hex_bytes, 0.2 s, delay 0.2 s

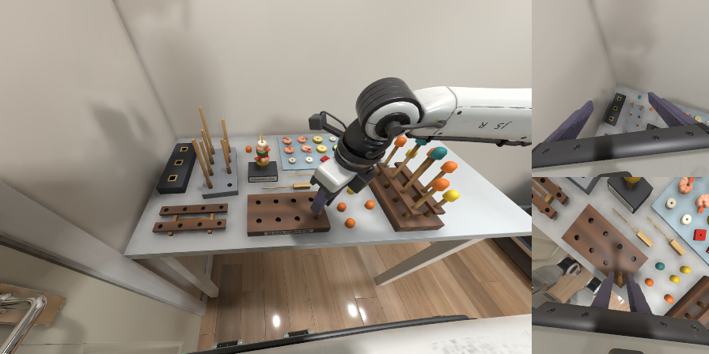R 137 367 246, -7 99 10, 80 -1 60, 30. L -216 -24 441, -30 82 49, 85 0 52, 128. Camera 459, 0 74 68, 100 0 0

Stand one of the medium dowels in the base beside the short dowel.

9697907087FF8287FFC41800800800800800800000
